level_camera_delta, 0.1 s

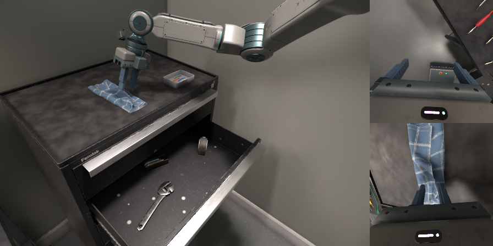R -183 358 654, -29 94 -19, 60 33 73, 30. L -280 373 -146, 0 100 0, -7 0 100, 110. Camera 715, 3 61 79, 100 -5 0

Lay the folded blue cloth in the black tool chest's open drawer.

R504490487517500492540 L500500500500500500500
